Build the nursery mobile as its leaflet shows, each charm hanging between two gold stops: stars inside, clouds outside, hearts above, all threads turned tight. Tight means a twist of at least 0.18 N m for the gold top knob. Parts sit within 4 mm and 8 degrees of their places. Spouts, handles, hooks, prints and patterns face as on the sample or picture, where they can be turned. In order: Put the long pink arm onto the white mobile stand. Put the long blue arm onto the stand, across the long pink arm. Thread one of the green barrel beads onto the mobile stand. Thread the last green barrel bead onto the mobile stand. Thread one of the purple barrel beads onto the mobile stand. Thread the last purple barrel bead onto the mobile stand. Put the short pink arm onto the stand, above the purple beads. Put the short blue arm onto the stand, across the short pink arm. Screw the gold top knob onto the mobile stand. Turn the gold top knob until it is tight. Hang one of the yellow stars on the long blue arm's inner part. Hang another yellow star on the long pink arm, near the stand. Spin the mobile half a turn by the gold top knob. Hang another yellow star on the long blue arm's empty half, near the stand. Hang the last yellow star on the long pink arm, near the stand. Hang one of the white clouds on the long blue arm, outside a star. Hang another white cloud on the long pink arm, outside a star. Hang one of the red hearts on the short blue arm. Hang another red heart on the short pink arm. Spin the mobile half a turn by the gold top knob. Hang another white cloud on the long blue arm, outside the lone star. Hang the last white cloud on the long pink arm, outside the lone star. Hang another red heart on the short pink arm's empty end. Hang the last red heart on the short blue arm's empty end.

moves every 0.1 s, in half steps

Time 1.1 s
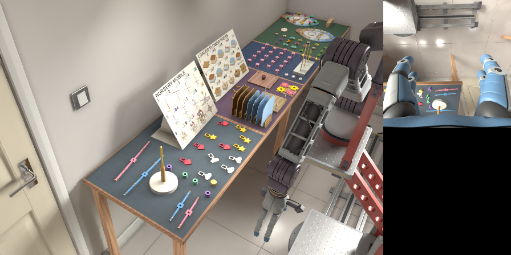C541 R575760424501600501444501417126t518426647i518574647m482574647r482426647e619632475

hold
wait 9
B500504504
B500516514
B500532528
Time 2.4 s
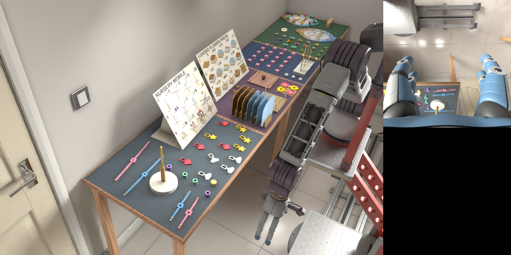C541 R575760418501600500446501416126t518426647i518574647m482574647r482426647e618632472

B501547541
B502556551
B504561555
B507560554
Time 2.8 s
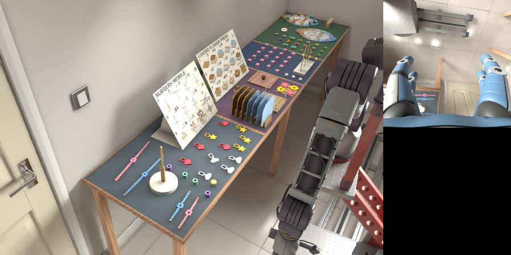C541 R576760381500600501459501409126t518426647i518574647m482574647r482426647e612632444

B508553548
B508542539
B506528526
B503512512
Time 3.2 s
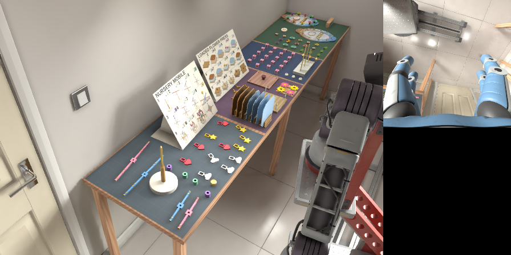C541 R577761358500600501468501405126t518426647i518574647m482574647r482426647e607632420

hold
hold
hold
hold
hold
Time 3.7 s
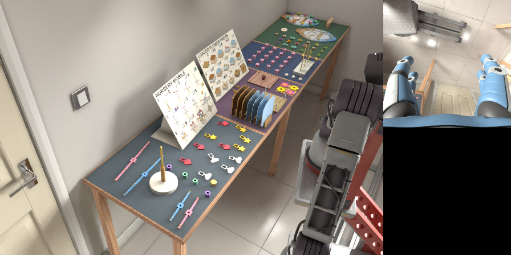C541 R578760358500600501468501405126t518426647i518574647m482574647r482426647e607632419

hold
R496510502e494510503
R492526503e484524505
R490544503e478540506
R496552500e478548504
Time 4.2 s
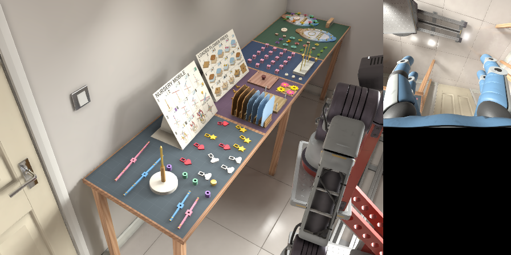C541 R576764358500600501468501405126t518426647i518574647m482574647r482426647e604636420

R490554503e476550504
R479552508e470548507
R473544510e471544511
R473542510e471542511
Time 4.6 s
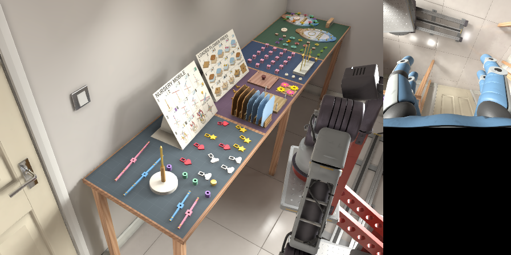C541 R573775359500600501468501405126t518426647i518574647m482574647r482426647e599646421

R479534508e477538512
R486522503e485528511
R496506500
hold
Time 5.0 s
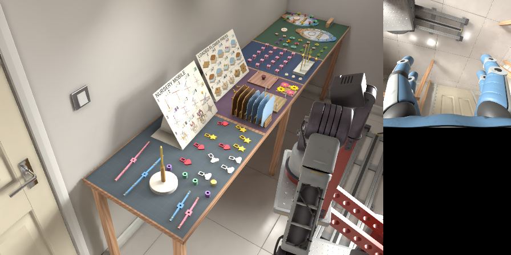C541 R569781361500600501468501405126t518426647i518574647m482574647r482426647e595652423

hold
hold
hold
R483506516504504498500t500502500i500498500m500498500r500502500
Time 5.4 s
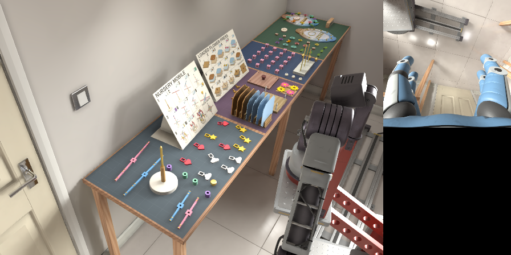C541 R570780360500600501468501405126t518426647i518574647m482574647r482426647e596651423

R463512533510510497500t500506500i500494500m500494500r500506500
R437520558518518494500t500509500i500491500m500491500r500509500
R425524577521522492500t500510500i500490500m500490500r500510500
R414528594525526488500t500509500i500490500m500490500r500510500
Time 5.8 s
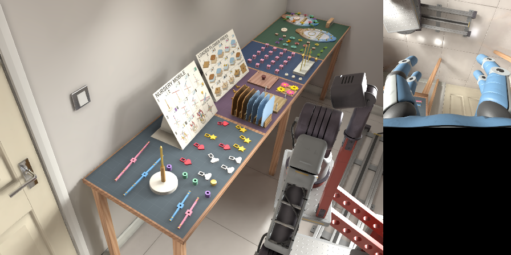C541 R559784371505599511458512410112t518436647i518564647m482564647r482436647e588654424

R415526602527526488500t500507500i500490500m500490500r500510500
R415526606527528486500t500506500i500489500m500489500r500511500
R417522610527530486500t500505500i500489500m500489500r500511500
R415520608525532486500t500506500i500489500m500489500r500511500
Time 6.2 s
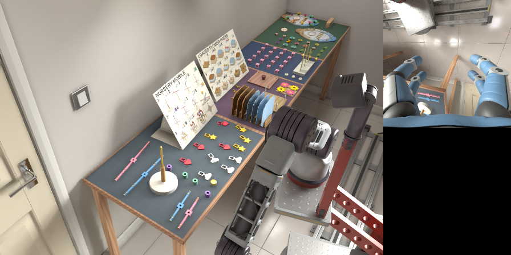C541 R542788392518595526444532424091t518445647i518551647m482551647r482449647e572660428

R413516608523532488500t500507500i500489495m500489495r500511495
R409514605519532488500t500508499i500489490m500489490r500511490
R409512605515534491500t500508499i500489487m500489487r500511487
R407512605513534491500t500509494i500490488m500490488r500510488
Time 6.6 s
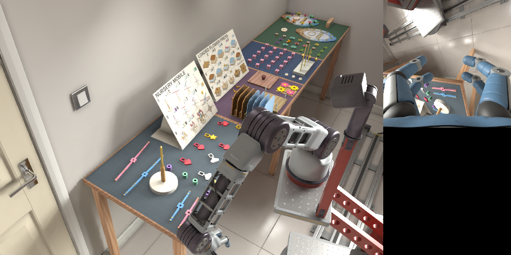C541 R525791414533589532432546443066t518454646i518536638m482536638r482464638e556668436

R407510605511534493500t500509492i500491493m500491493r500509493
R407512603509534493500t500509489i500490497m500490497r500510497
R409510605508534495500t500509489i500490499m500490499r500510499
R409512607506534497500t500510492i500494499m500494499r500506499
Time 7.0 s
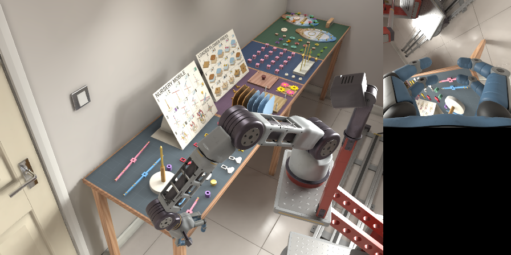C541 R506793435545584528423553465042t518466634i518524631m482524631r482476631e541677449

R411510610506534499500t500508496i500495500m500495500r500505500
R416510612504532500500t500507499i500496500m500496500r500504500
R420510614502532502500t500505500
R422512613503530506500t500506500
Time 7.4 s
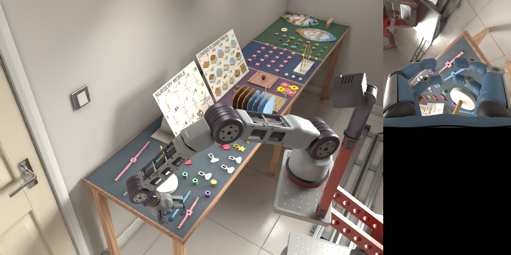C541 R491795454551583521418555482028t518475631i518519631m482519631r482481631e530686466

R422512615501530508500t500505500
R424512615501530512500t500500499i500499500m500499500r500501500
R426512617499528514500t500502499i500494498m500494498r500506498
R426510615500528518500t500501500i500500499m500500499r500499500
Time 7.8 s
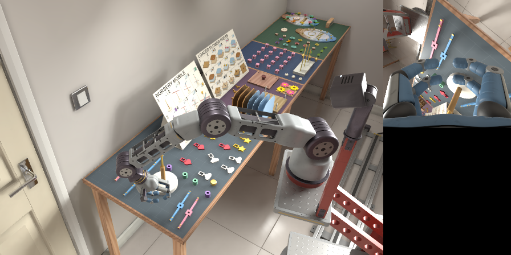C541 R475797477549586510413549501022t518479630i518518631m482518631r482482631e524694482

R426510617500526520500t500503500i500498499m500498499r500502499
R426506617500526524500t500502501i500503501m500503501r500497501
R424504615502524528500
R424500613503522530500
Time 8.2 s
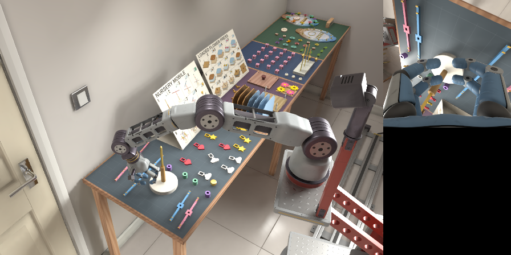C541 R460799500537593501409537518018t518482630i518517630m482517630r482483630e521701498

R426496613503522530500
R430492617503522532500
R436490616505520532500
R447488607504518528500
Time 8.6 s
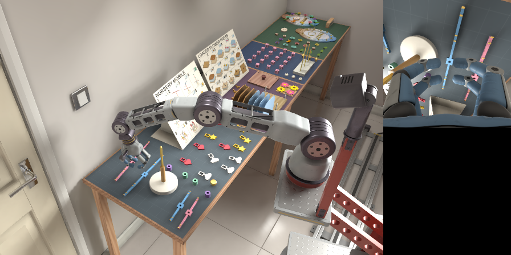C541 R443798526515599499407514534019t518482631i518518630m482518630r482482631e522706511

R458488592504516524500
R468488573504512518500
R479492552503508512500
R488498527501504506500
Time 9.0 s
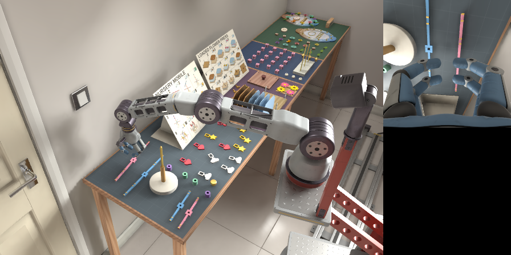C541 R436796541503600500409503542019t518482631i518518630m482518630r482482631e523710519

R497496510500502504500
hold
hold
hold
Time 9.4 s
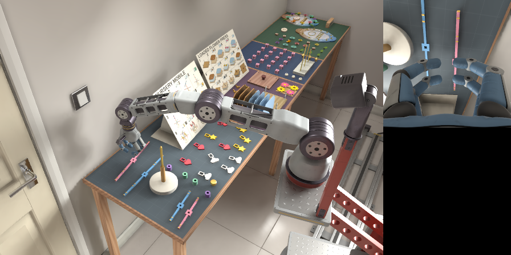C541 R435796543500600500410500544019t518482631i518518630m482518630r482482631e523709520

R498506498
R494518501e492504501
R494538501e484502503
R496550502e482498506
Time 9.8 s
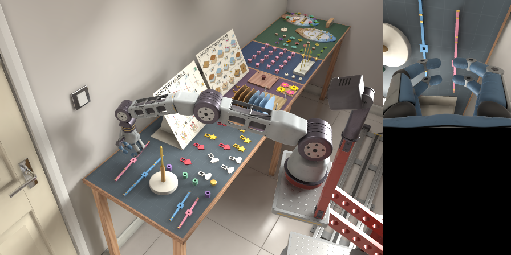C541 R434798543500600500410500544019t518482631i518518630m482518630r482482631e521710520

R502548500e486498505
R504538500e488496503
R506526497e494494501
hold
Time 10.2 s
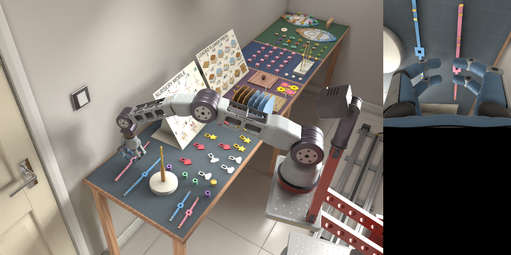C541 R434808543500600500410500544019t518482631i518518630m482518630r482482631e519709521

hold
R500500500
hold
hold
